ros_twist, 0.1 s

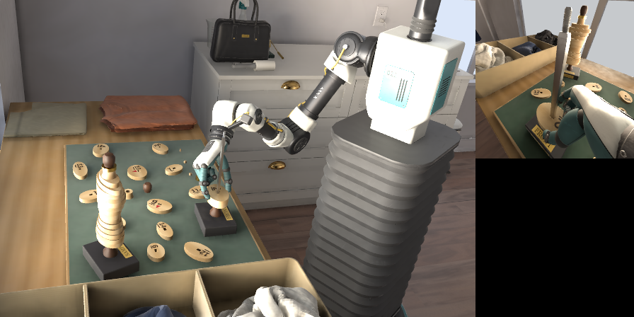R 549 -221 114, 7 50 -86, 99 -14 -1, 36, tips 15 13 124, 15 82 126, 7 45 63, -10 42 56, -22 41 51. Base. Camera 1396 510 822, -69 -55 -47, -67 74 11

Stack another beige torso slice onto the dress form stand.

twist: {linear: {x: 0.004, y: 0.001, z: 0.001}, angular: {x: 0.01, y: 0.00, z: 0.04}}
gripper: {position: 0.023}
thumb: {thumb_x: -0.010, thumb_y: -0.076, thumb_z: 0.005}
index: {index_x: -0.005, index_y: 0.081, index_z: 0.005}
middle: {middle_x: 0.000, middle_y: 0.000, middle_z: 0.000}
ring: {ring_x: 0.000, ring_y: 0.000, ring_z: 0.000}
little: {little_x: 0.000, little_y: 0.000, little_z: 0.000}
cmd_vel: {linear: {x: 0.000, y: 0.000}, angular: {z: 0.00}}
